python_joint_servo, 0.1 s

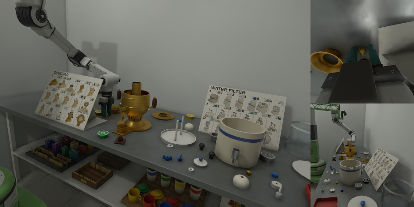R joints -9 56 110 92 -54 -74 -4, 576 -297 17, 0 0 -100, -100 0 0, 37. Torso joints 508. Base. Camera -352 -1099 469, 86 42 -28, 46 -88 9
arm.servo_j([-0.155, 0.975, 1.918, 1.599, -0.942, -1.299, -0.069])
arm.gripper.move(0.037)
torso.move(0.508)
base.move(0.000, 0.000, 0.000)

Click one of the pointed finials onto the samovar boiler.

arm.gripper.move(0.000)
